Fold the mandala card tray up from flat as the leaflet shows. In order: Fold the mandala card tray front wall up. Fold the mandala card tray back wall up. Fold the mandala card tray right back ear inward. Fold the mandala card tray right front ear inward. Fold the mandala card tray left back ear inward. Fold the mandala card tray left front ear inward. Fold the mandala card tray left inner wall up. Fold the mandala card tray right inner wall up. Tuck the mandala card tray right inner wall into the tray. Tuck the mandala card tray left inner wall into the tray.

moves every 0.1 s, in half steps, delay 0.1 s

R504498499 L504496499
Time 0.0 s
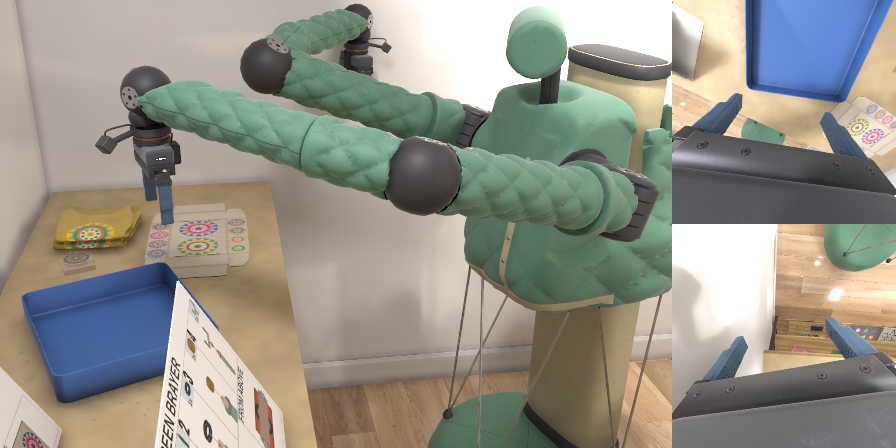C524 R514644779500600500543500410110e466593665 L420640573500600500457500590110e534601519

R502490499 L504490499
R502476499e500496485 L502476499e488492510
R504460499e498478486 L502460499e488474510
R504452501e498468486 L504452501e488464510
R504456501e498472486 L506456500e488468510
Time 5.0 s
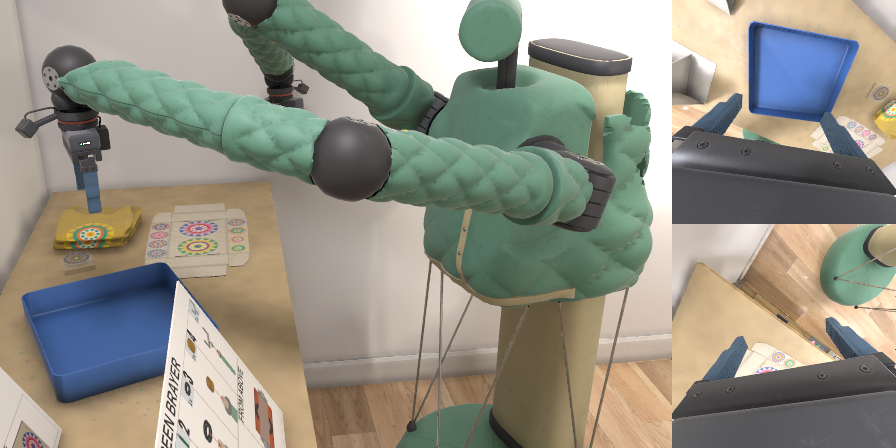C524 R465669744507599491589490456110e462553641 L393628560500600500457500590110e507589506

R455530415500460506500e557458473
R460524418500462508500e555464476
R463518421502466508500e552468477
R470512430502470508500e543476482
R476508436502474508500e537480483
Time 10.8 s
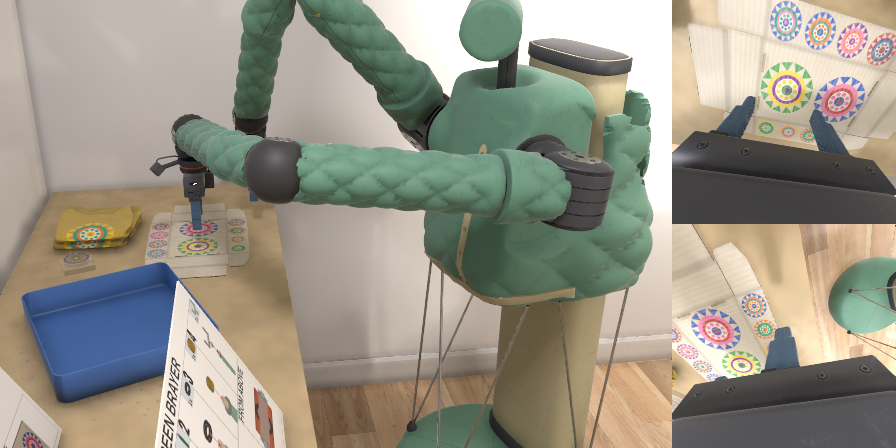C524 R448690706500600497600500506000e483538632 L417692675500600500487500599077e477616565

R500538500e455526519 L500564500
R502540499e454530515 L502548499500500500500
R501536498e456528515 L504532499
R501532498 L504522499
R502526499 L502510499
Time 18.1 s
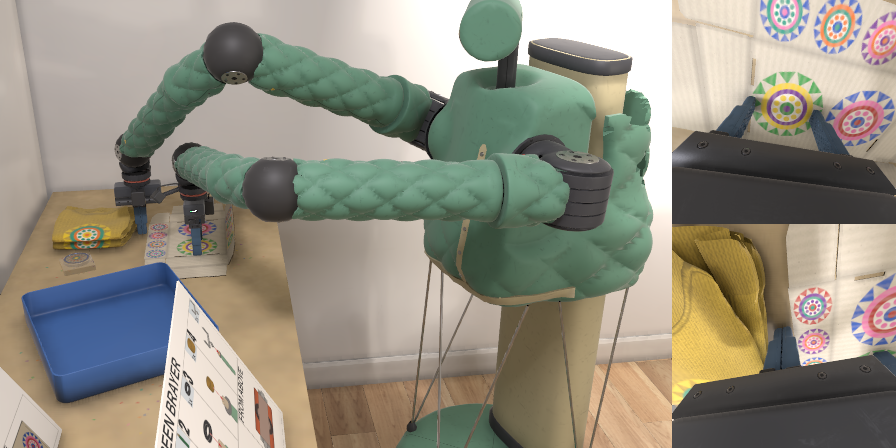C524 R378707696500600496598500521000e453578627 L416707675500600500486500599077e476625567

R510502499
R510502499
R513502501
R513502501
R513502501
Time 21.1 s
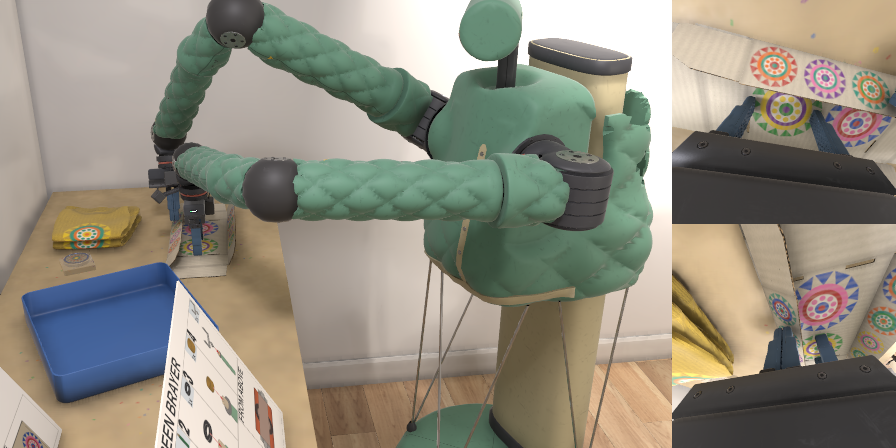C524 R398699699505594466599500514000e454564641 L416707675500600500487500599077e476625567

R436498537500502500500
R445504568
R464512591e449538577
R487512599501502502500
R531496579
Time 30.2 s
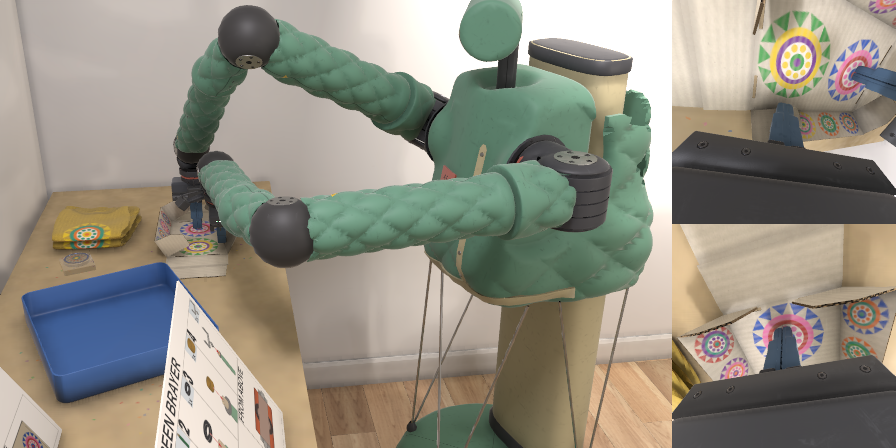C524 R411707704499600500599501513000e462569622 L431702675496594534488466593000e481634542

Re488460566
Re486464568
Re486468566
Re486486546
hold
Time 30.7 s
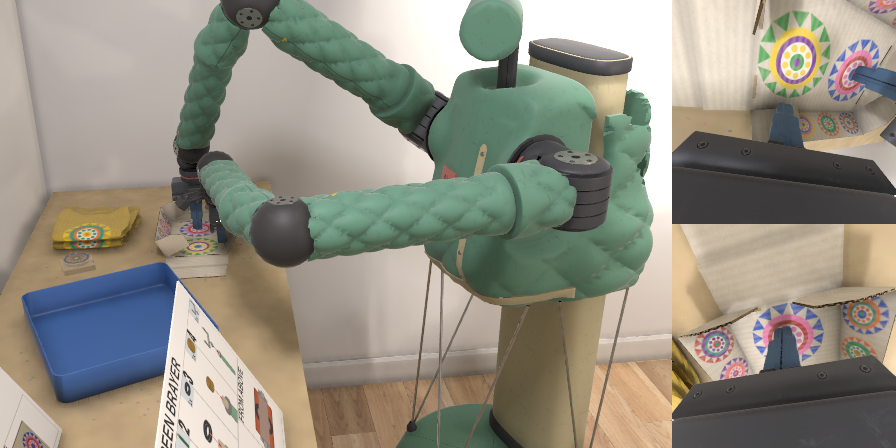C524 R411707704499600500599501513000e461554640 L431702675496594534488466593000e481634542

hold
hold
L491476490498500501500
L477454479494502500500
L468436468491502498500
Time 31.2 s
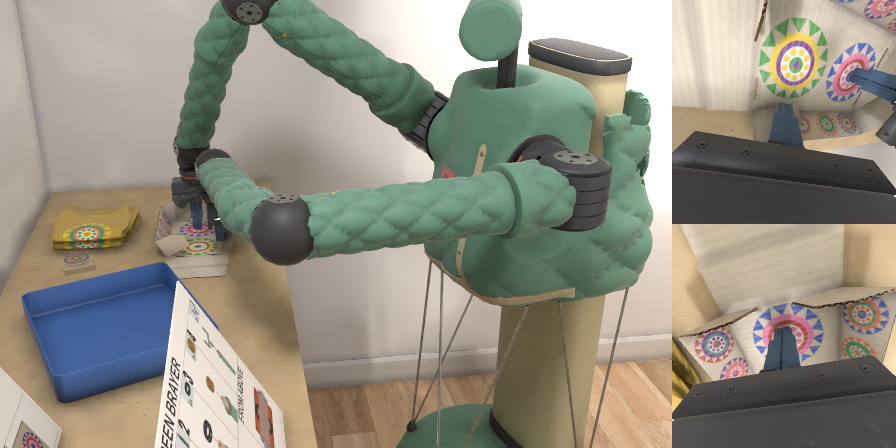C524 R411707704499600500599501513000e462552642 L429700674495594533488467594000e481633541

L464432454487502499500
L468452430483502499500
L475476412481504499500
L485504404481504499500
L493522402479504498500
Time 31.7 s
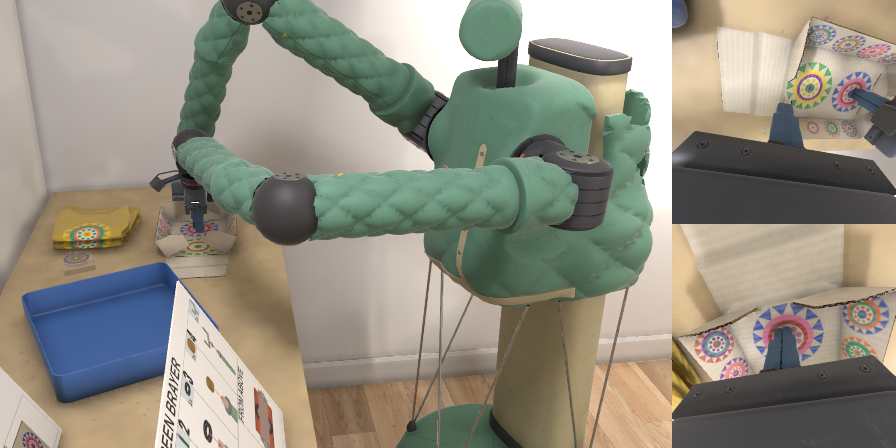C524 R411707704499600500599501513000e462552642 L421688657497598519491481598000e483622538

L503542408479504498500
L510552418480504497500
L513552428483504499500e509508479
L510544441487502498500
L507536467
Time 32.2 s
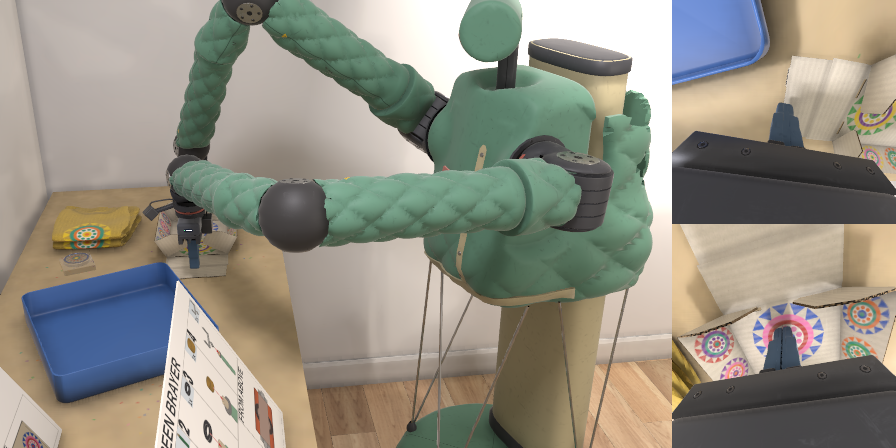C524 R411707704499600500599501513000e462552643 L421701634499600502494498600000e486620529

L503530489496500501500
L502520501498500501500
L502508508
L500502508
L500500508
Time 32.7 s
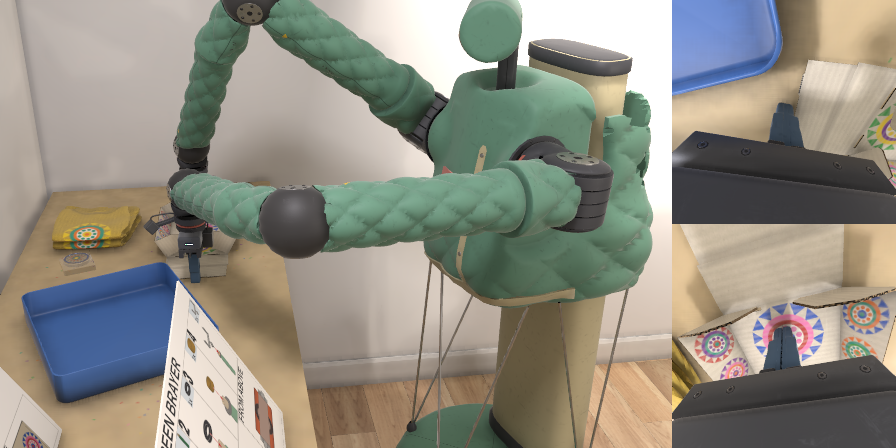C524 R411707704499600500599501513000e462552642 L422707632500600500494500600000e486623528

L500502508
L502502508
L502502508
L501502510
hold
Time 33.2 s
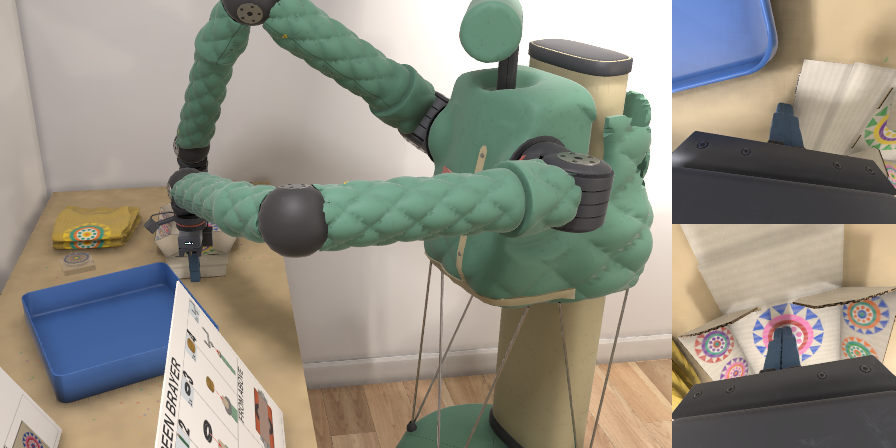C524 R411707704499600500599501513000e462553642 L421707633500600499494501600000e486623529

hold
hold
L502498506502500516500
L502492506502500530500
L502490506507492531500
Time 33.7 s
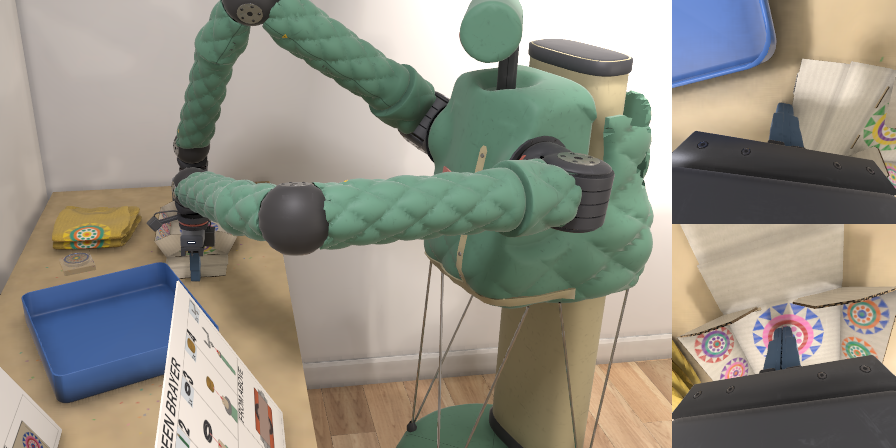C524 R411707704499600500599501513000e462553642 L421707634493600499494500600000e486622529

L502486508512484528500
L502482508517486522500
L501476512521494515500
L501470518524500505500
L499464525525502499500
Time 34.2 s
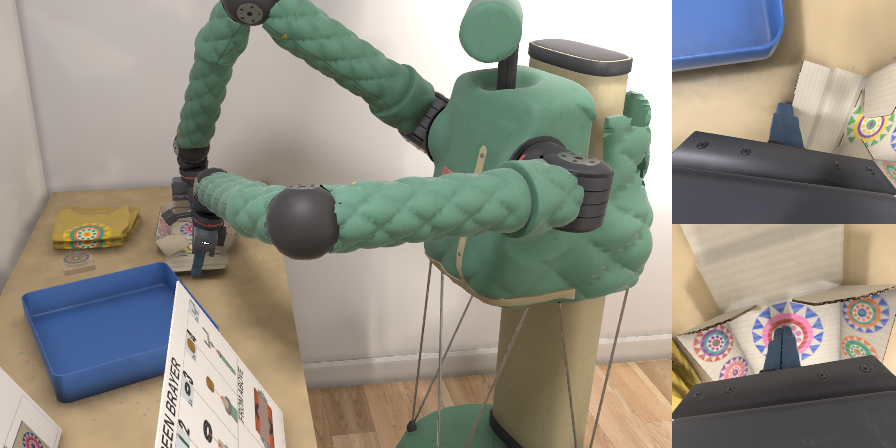C524 R411707704499600500599501513000e462553643 L421703636473596510486486598000e490620521

L498466536521506492500
L496474545514508484500
L494490552508508477500
L495504549499506475500
L500520523490504478500
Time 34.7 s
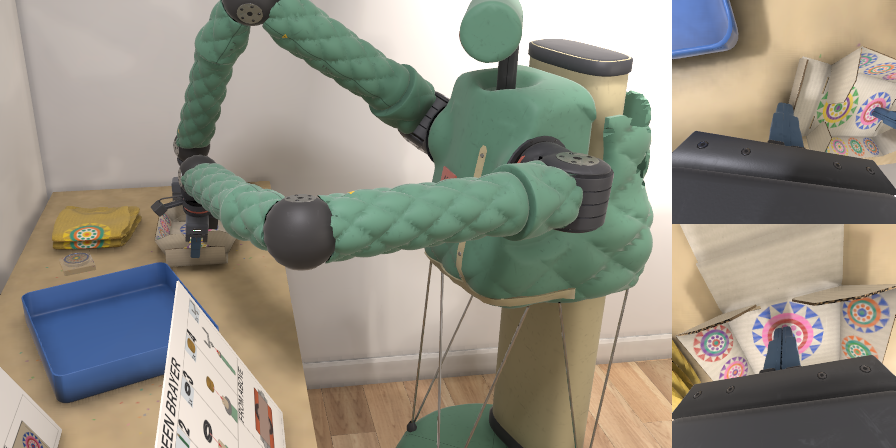C524 R411707704499600500599501513000e462553643 L420698646488597523488476596000e488625523

L502532493480502483500
L505536480476500490500
L504534484476500495500
L503520497483500499500
L500506508494500500500e492498523
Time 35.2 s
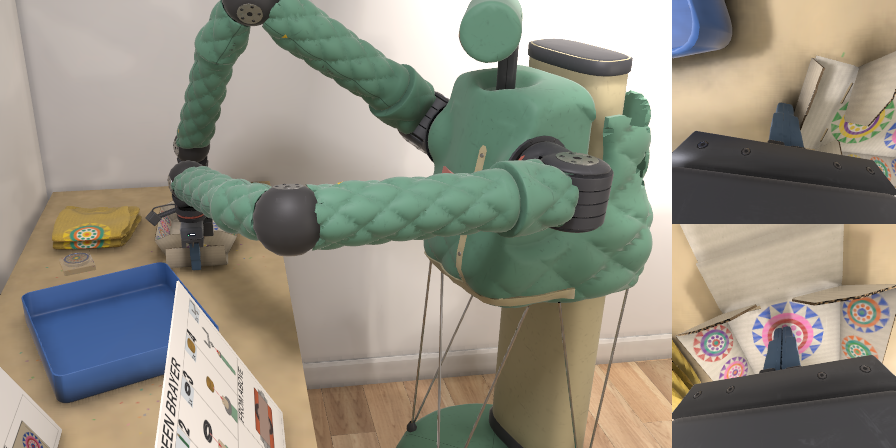C524 R411707704499600500599500513000e462553642 L420707645500600505487495599000e483625535

L501490510509500502500
L500482508520500503500
L500472508524500504500
L498466515526500503500
L499460525521500502500
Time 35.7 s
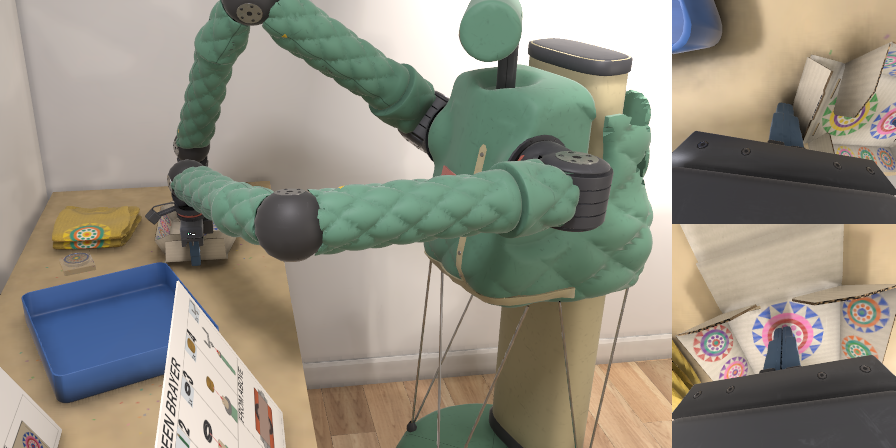C524 R411707704499600501599501513000e462552642 L420703648498599517488483598000e484627533

L497460534513500502500
L496466543
L497476547502500501500
L498484551
L496488545
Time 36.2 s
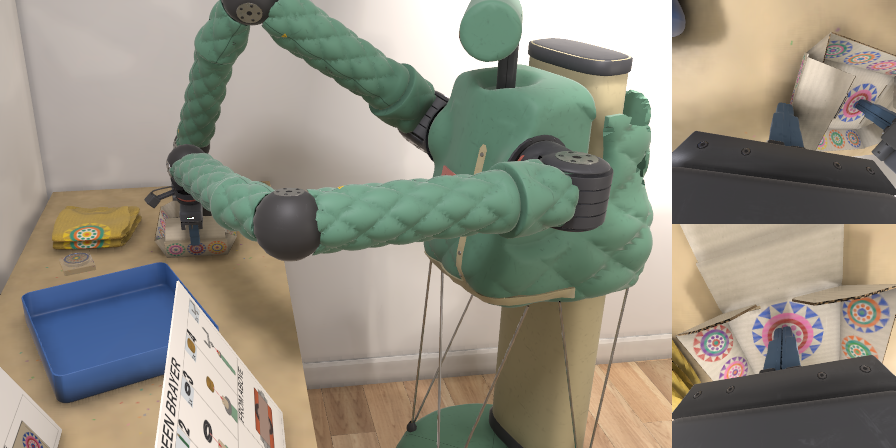C524 R411707704499600500599501513000e462552643 L418695658497597525488474596000e483627535

L499474525
L501452504
L502436499
L501434504
L501456504
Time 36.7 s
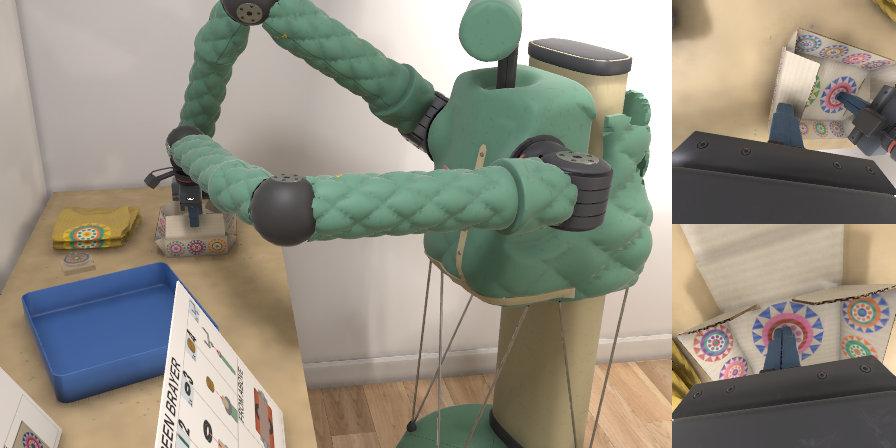C524 R411707704499600501599501513000e462552642 L418683663496597526488474596000e482621540

L502484501
hold
hold
hold
L499514513494500500500
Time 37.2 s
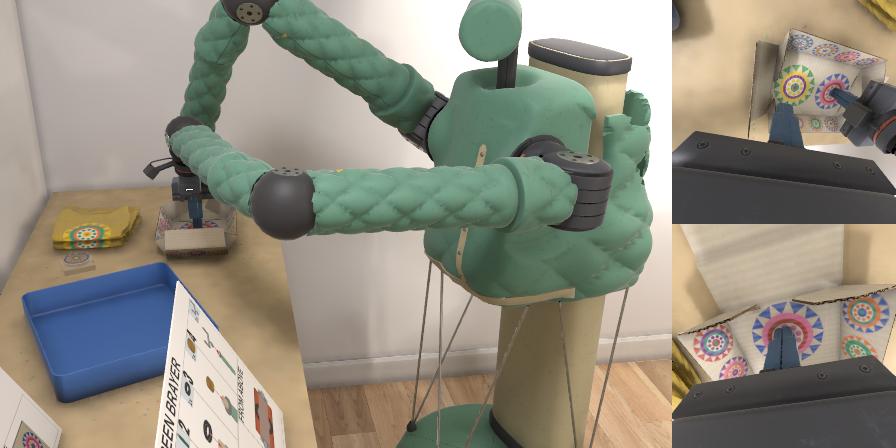C524 R411707704499600500599501513000e462552642 L418681663497597526488474596000e482620540

R504502499498502499500 L498532530487500498500
R504482505489510497500e487520491 L499548546480500497500
R502454514480522495500e490508503 L497556549477500498500
R500426523471532494500 L498564542477500498500
R501414531469540492500 L499566527479500498500
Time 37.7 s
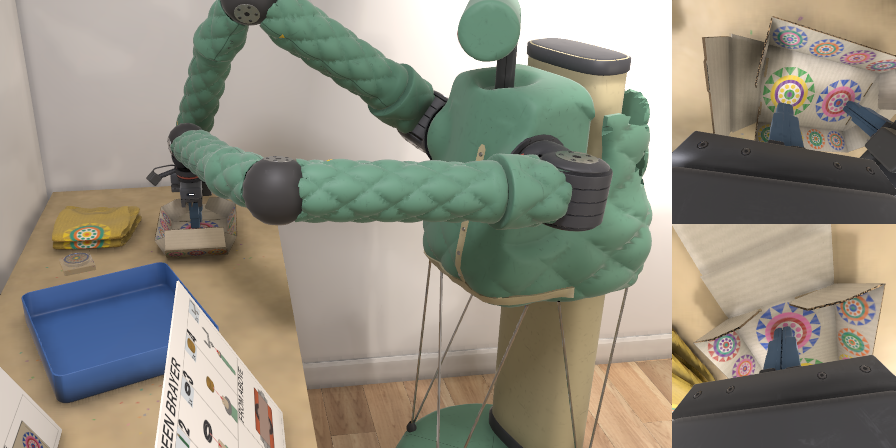C524 R411701706502600490600499502000e462552643 L416693673499599511487489599000e478620555

R499428546480552489500 L503560510483500499500
R497454561496562485500 L505546495490500501500
R493478569508568485500e463546494 L502530491
R492498573515568487500 L501516496
R494518574516568491500 L502506499500500500500
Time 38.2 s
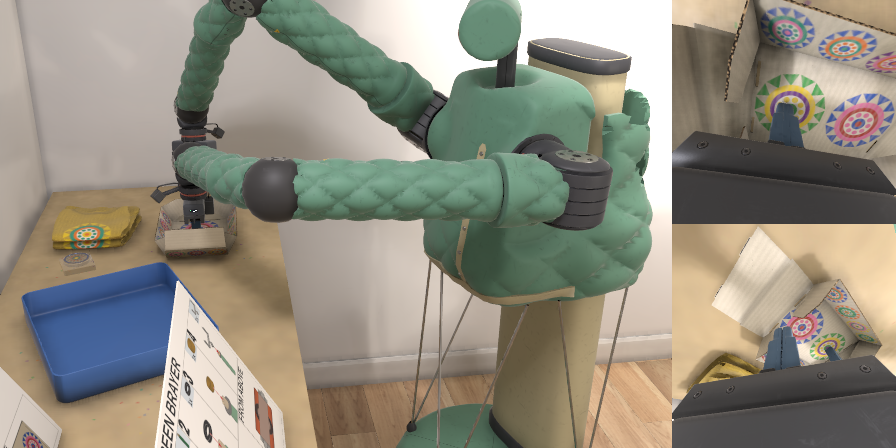C524 R410688721502598481586488450000e460550650 L416707674500600500487500599000e476625566

R494532574519570493500 L502506501
R494542573517570495500e444588493
R493548569518568497500e446588501
R493546562516560499500
R494538552513550501500
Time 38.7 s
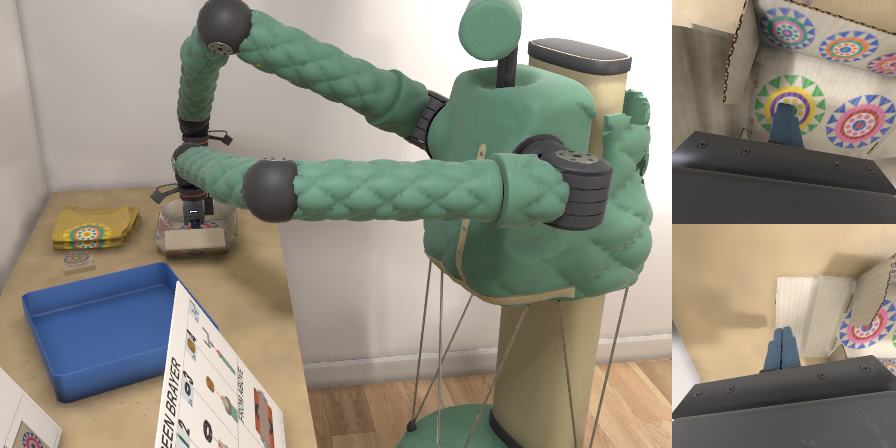C524 R407699741501600496537496407000e448568648 L416707674500600500487500599000e476625566

R498534530506530500500
R500530508
R503518495502500501500
R504506491
R504500491
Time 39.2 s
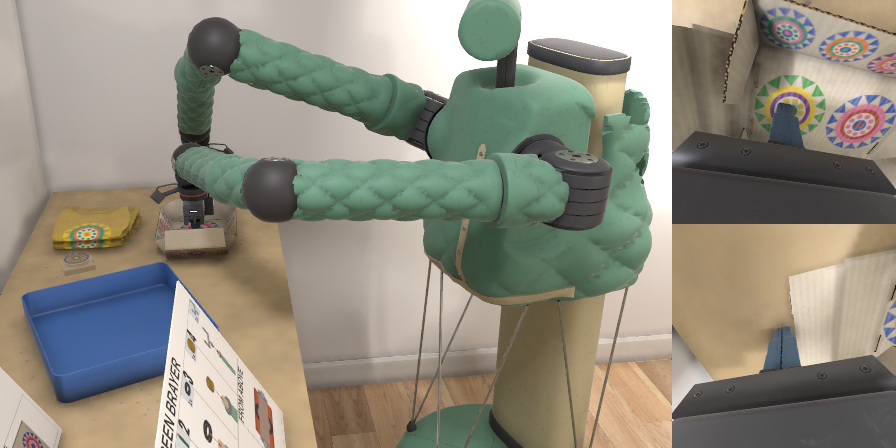C524 R407707746500600501519501402000e442579649 L416707674500600499487501599000e476625566

R504500493
R504502493
R504502491
R503502489
R503502489
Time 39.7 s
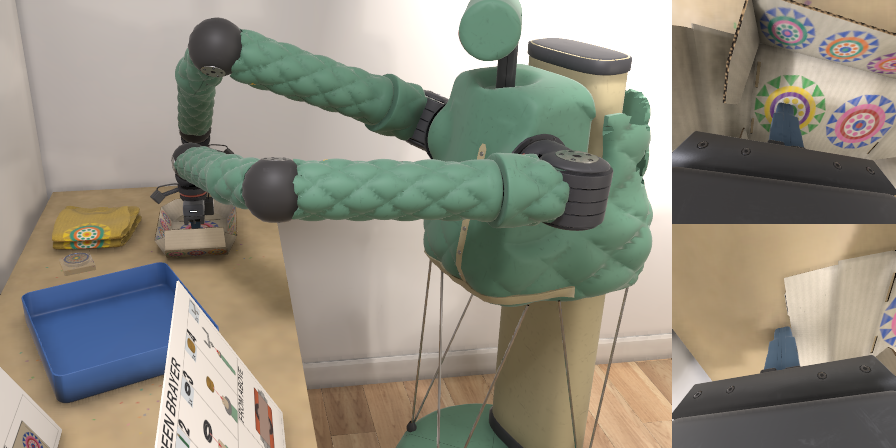C524 R407707745500600501519501402000e442579647 L416707674500600499487501599000e476625566

hold
hold
R504498493494498514500e499478527
R504492493489500528500
R504490493485508527500
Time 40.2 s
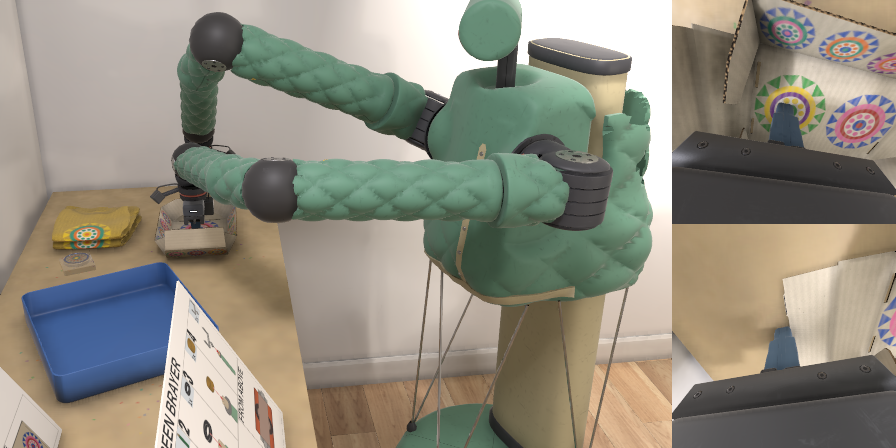C524 R407707745492600500519501402000e443576649 L416707674500600499487501599000e476625566

R504488491481516522500
R503482489478512517500e502462566
R504476486476506509500
R505468480473500501500
R506464469476496495500
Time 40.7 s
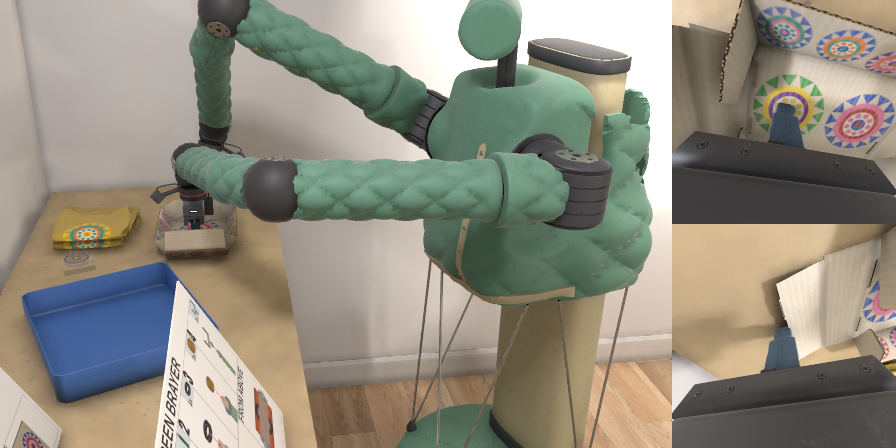C524 R407702743477596482511484402000e447561666 L416707674500600499487501599000e476625566

R507466460484494486500
R508474454490492480500
R507490446497492476500
R508504448505492476500
R504520476517496480500
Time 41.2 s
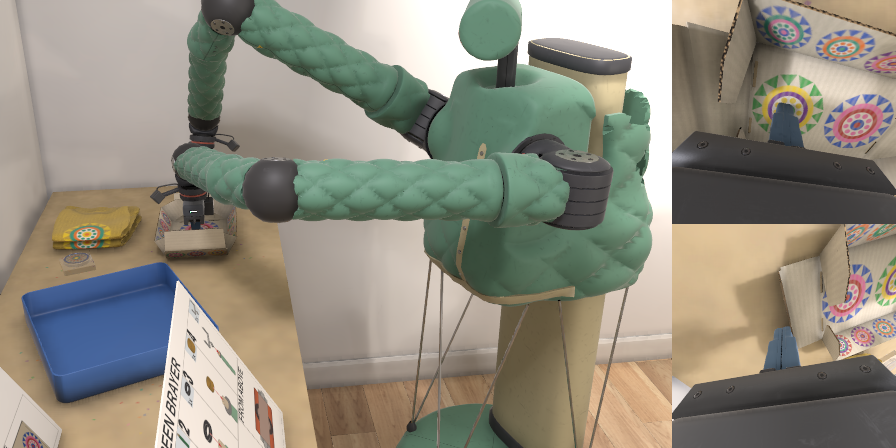C524 R408698732494597475513476404000e449560659 L416707674500600500487500599000e476625566

R502534506524498489500e482568443
R501540518528500496500e482566453
R501534516525500501500
R501520502517500501500
R504504491504500501500
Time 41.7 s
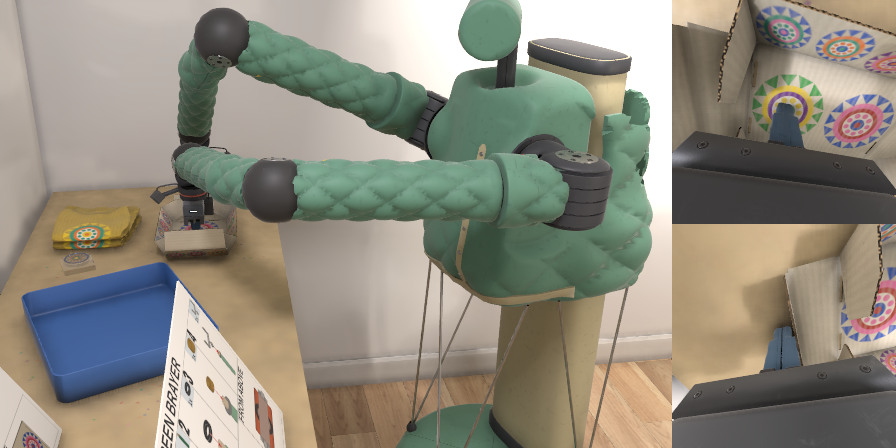C524 R408707733501600495513495401000e447573644 L416707674500600500487500599000e476625566

R505490488492500500500
R505482490481500499500
R503472489476500496500
R504466484474500497500
R505460474480500497500
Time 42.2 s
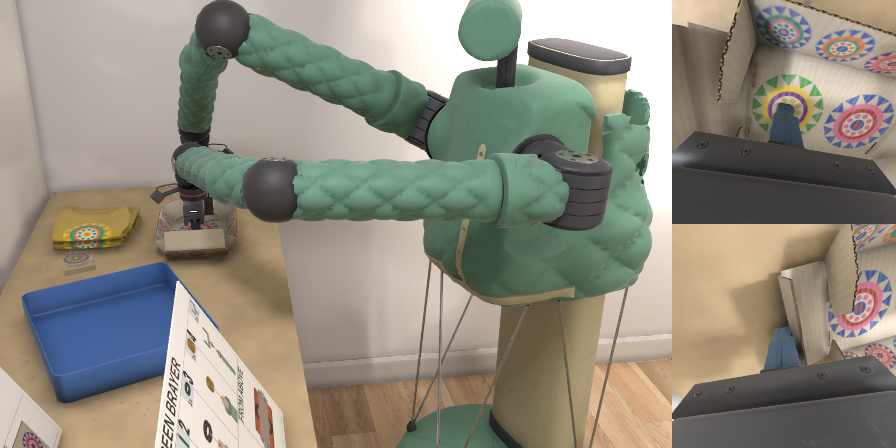C524 R409703731503598483512482402000e447570648 L416707674500600499487501599000e476625566

R506460463487500499500
R508466454
R507474452e517492472
R507482450e516496468
R508486456e513502471
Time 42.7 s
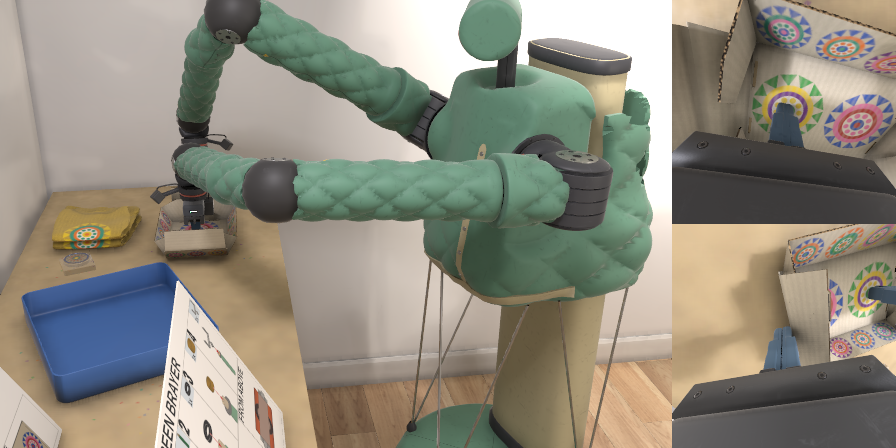C524 R410695720503597475512475404000e452562646 L416707674500600500487500599000e476625566

R505474476e511498480
R503452495e512490492
R502438499e516484491
R503436495e520484488
R502458493
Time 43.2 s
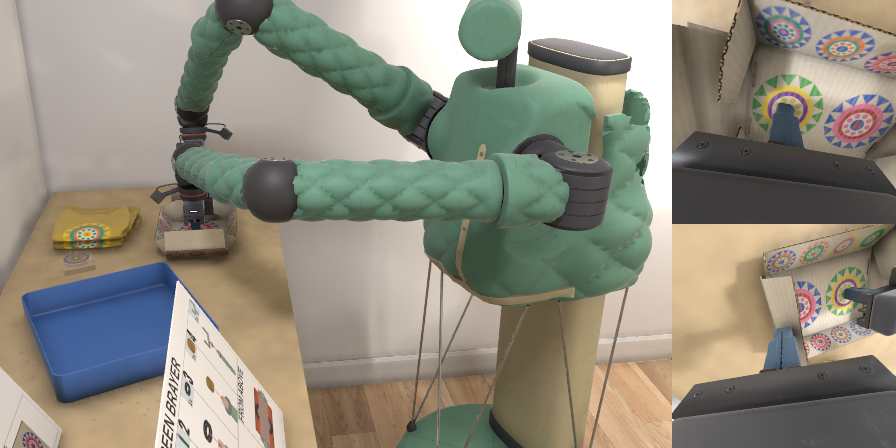C524 R411685716503597475512475404000e459557641 L416707674500600500487500599000e476625566

R503482495
R502496499
hold
hold
hold
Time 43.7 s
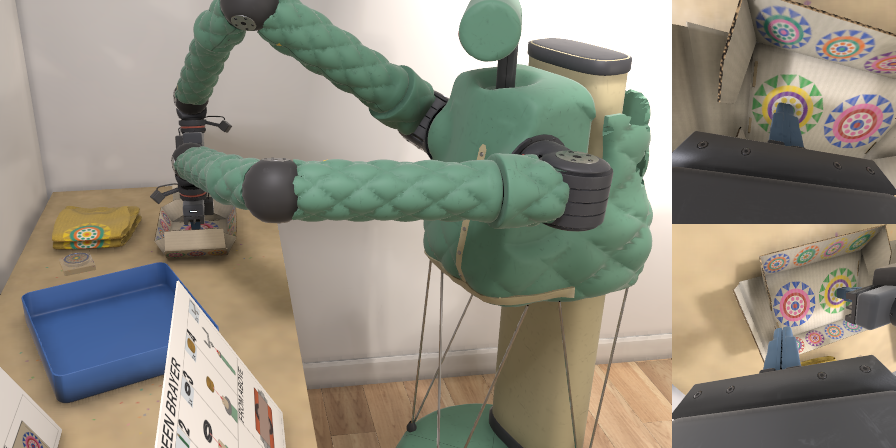C524 R411681715503597475512475404000e461555639 L416707674500600500487500599000e476625566

R502494501501488502507 L504482501500486500510e500496506
R502492501504478505510 L504460501500470500509e502480501
R502490501504472507500 L502442499501450502500e501474504
R504488501504468507505 L503438497501434502511e502474501
R503490503504464507500 L503440497502426499500e503470503
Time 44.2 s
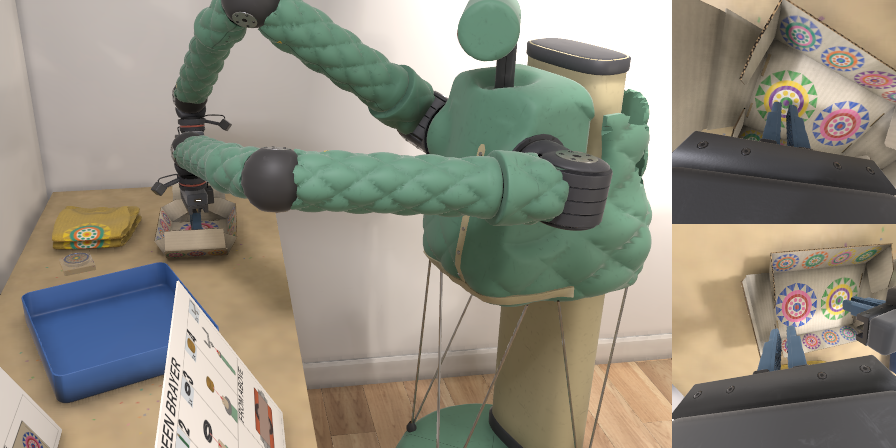C524 R411680716504597477529477407015e463553639 L416699675500600500460500592008e476620566

R501490504506462507506 L503446495502424499532e503470503
R502492506506462507500 L504458484502426499500
R502492506506460507507 L507470475506432498527
R500492506505460505500 L508476469508434500500
R501492510505460505506e493500512 L507480467508436500529
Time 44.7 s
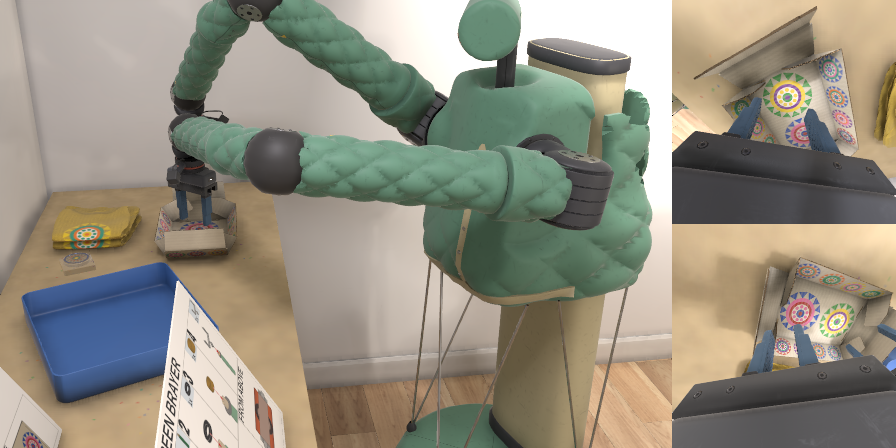C524 R410679717505599484562484423028e465550640 L417687671500600503411499546065e478610562

R500494515504460505500e491498519 L508484469508438498500
R499496519504460505506e489502520 L506486471507440496519
R498498521505460505500e487504518 L507498473505448496500
R498498521505460503506e485506519 L506512477503460497500
R498498523505460503500e483506521 L504524486502478499500
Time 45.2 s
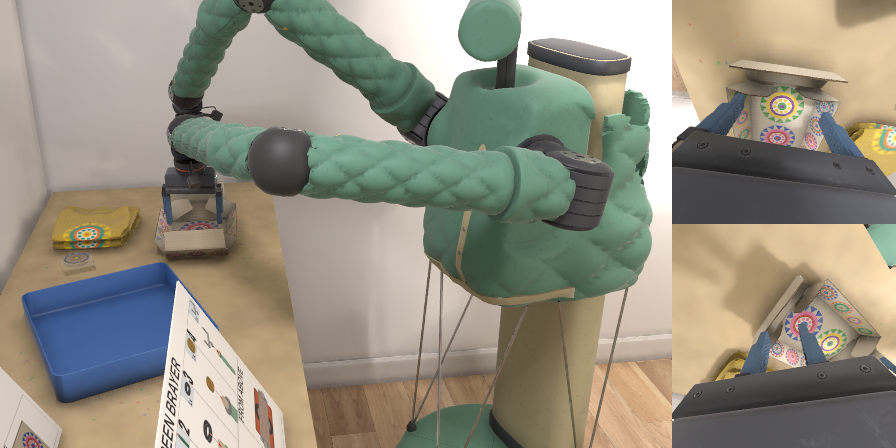C524 R410678722506599490587490451046e466547644 L418686663499600508400500493104e481607552

R497500526505460503507e482506524 L503530495
R498502528504460501500e482506524 L502524501
R498504528504460501506e480510524 L502516501500500500494
R499506525504462499500e477514523 L502508501
R498512521505464496505e472522518 L501506504500500500484
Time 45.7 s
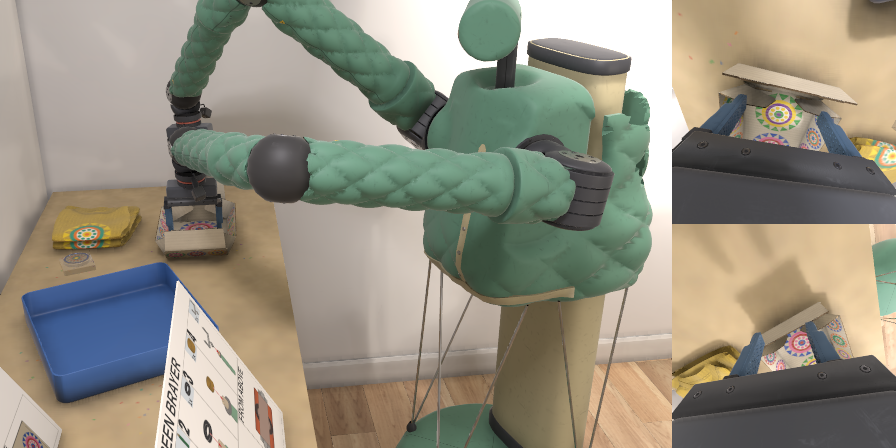C524 R408680729508600497599492487059e464545651 L418692662499600509401500487098e481609550

R498530515504470491500e462538513 L502510506
R498544509503478489503e454552507 L500508508500500500481
R497546505502484487500e454558499 L502514508
R501542502502490487500e455558494 L502512506500502500488
R503542497503496489500e459558493 L504516505
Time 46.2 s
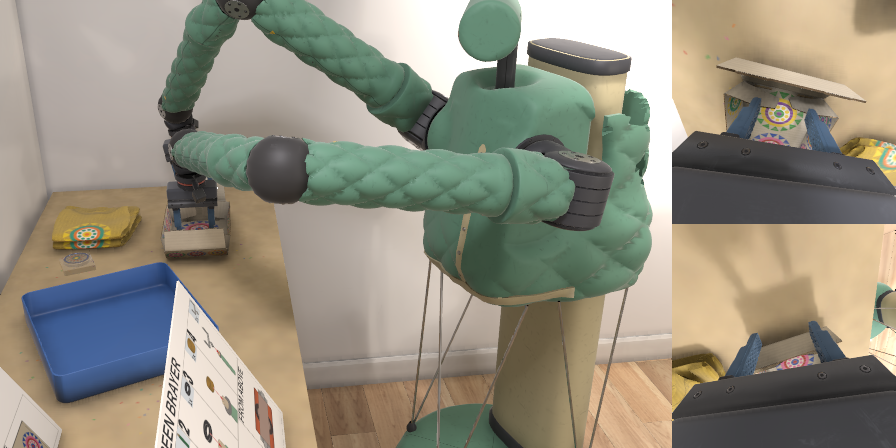C524 R407690733518598502598482509067e457552654 L418694664499600509401500487053e480610552

R503536495502500491500e462556492 L502514506
R501522498500500494500e472542496
hold
hold
hold
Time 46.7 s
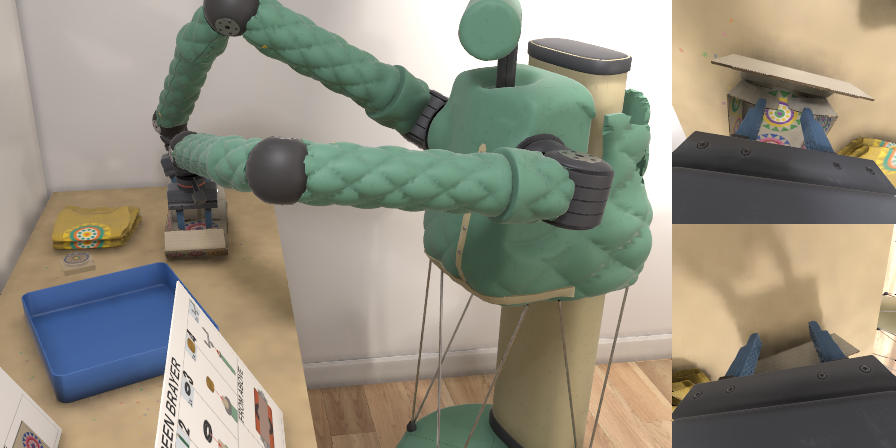C524 R407697732524597503597476510067e451560654 L417695665498600509401500487049e479611553

hold
hold
R501494498
hold
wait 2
R504492472505508495503
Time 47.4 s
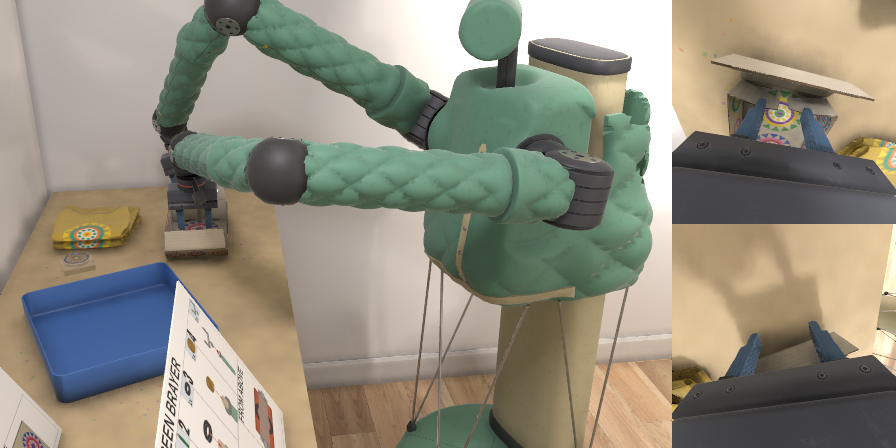C524 R407697732524597503597476510067e451559653 L417695665498600509401500487049e479611553

R509486443507516488508
R510480424510526491500
R511478428510534497507e520526426
R510484447509536504500e516520448
R507492467509536508505e510520462
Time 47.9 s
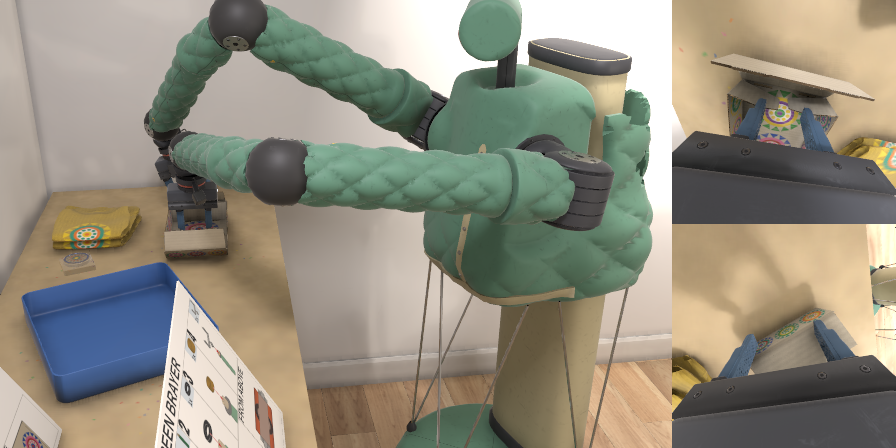C524 R409693717530595504595471487080e456564637 L417695665498600509401500487049e479611553

R504500478508534512500e506516471
R501504483505530517500
R502506487501526525500
R504508491499520532503
R503508495498512536500
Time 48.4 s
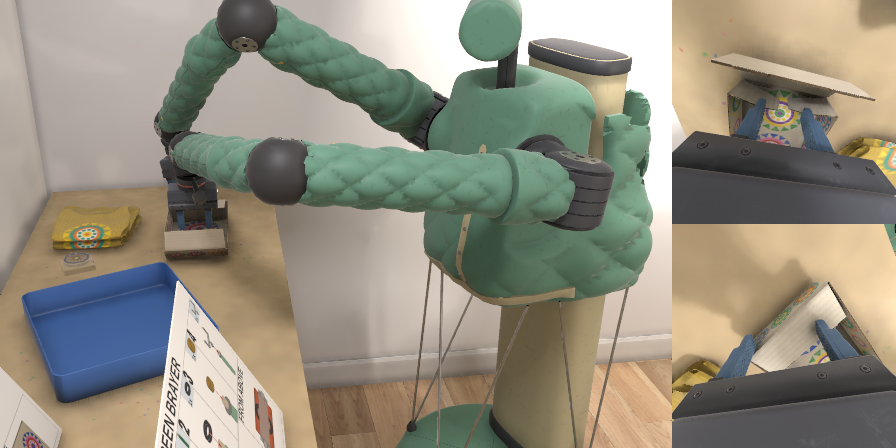C524 R409695711511599501590491458088e462561630 L417695665499600509401500487049e479612553

R501510498496502537500
R501510502496494537500
R501510504495486535500e498460565
R500508506499480532500e491492527
R500504508504474528496e485524490
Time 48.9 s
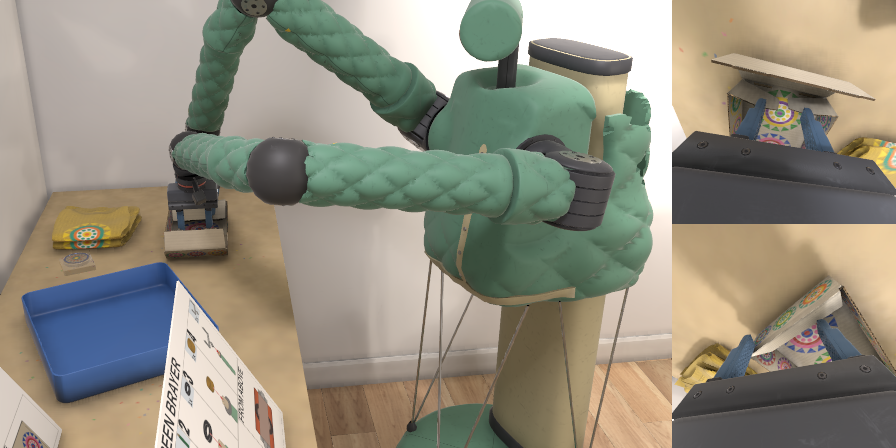C524 R409698712479598497592519464088e465548643 L417695665498600509401500487049e479612553

R499502511507472523500e482528488
R498498509506474521500e482518503
R502490506501480527504
R502482501501486531500
R505484496508480521500
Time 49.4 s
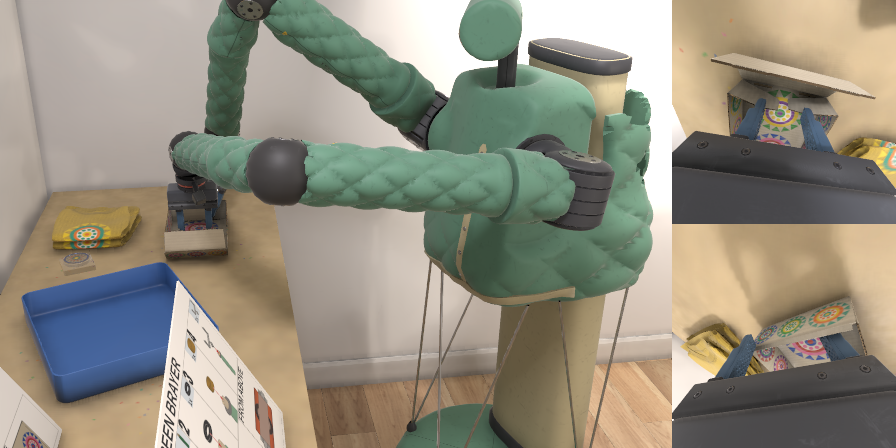C524 R408698714459591494590539482089e463550643 L417695665499600509401500487050e479612553

R504490491514472504493e498522471
R502500493512478492500e494516487
R502508501507486490491
R502510506507488490500 L504510499
R502510508507490490500
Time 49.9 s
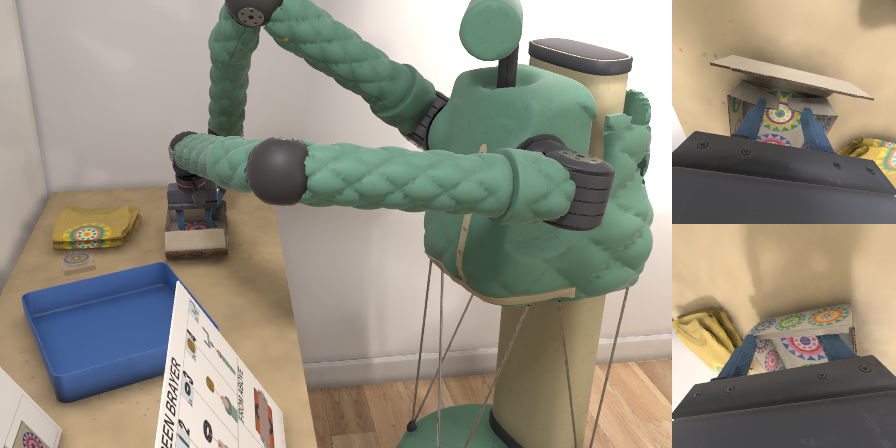C524 R408697712459591494591541500081e463552638 L417695665498600509401500487049e479612554

R504514505507490488500
R504518505506492484497
R505524503505496480500
R504526501502500477500e482522503
R506526500502502479500e484520502
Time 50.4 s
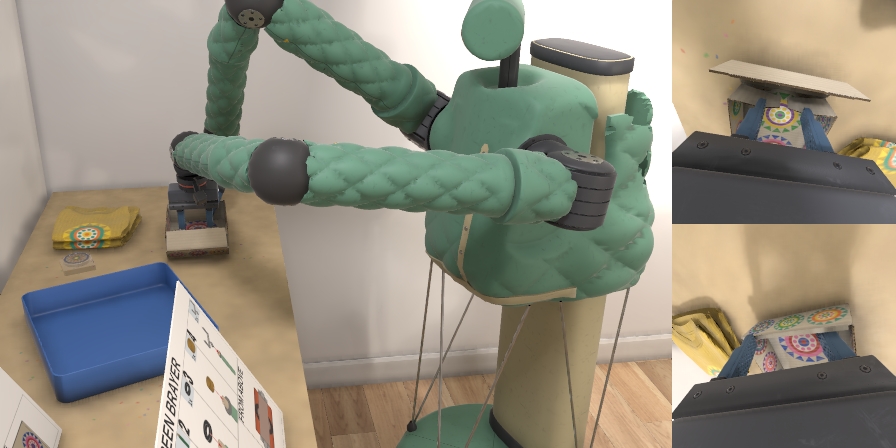C524 R408698713463593496593537502081e463553638 L418695665498600509401500487049e479612554

Re483524499
hold
hold
hold
hold
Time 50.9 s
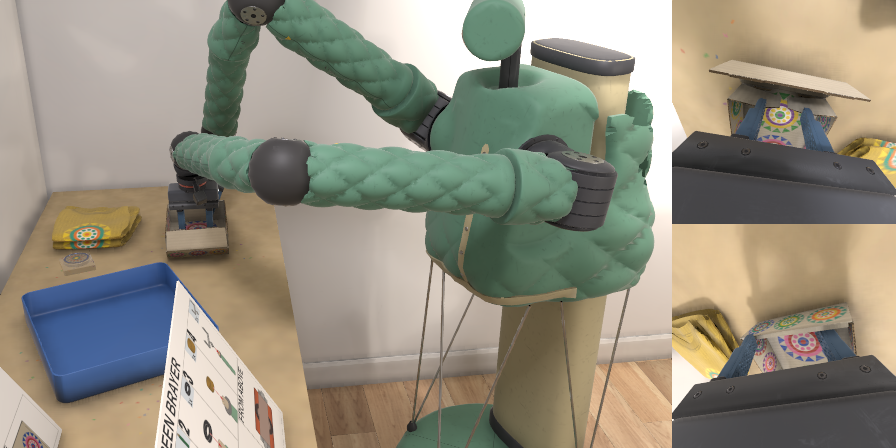C524 R408697713465594497594535502081e463552639 L418695665498600509401500488049e479612554

R507508496498500486500
R508490491498500484493
R509474489496496480500
R512466482495492476488
R515478471494488471500
